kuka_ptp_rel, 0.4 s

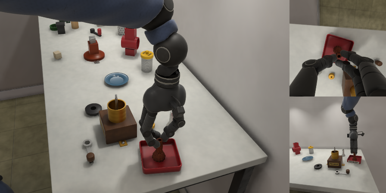R joints -36 133 17 90 -66 34 -51, 734 -641 81, -6 -2 -100, -97 22 5, 0, tips 0 -13 176, 15 16 178, -15 3 175. Torso joints 493. Base. Camera 408 -1071 618, 43 68 -59, 85 -53 2

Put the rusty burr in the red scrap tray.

PTP_REL {A1 -0.11, A2 0.01, A3 -0.01, A4 -0.10, A5 0.08, A6 0.00, A7 -0.03}
GRIP(5.1)
SET_thumb({thumb_x 0.0, thumb_y -10.9, thumb_z 2.7})
SET_index({index_x 0.0, index_y 15.5, index_z 3.6})
SET_middle({middle_x 0.0, middle_y 3.4, middle_z 0.6})
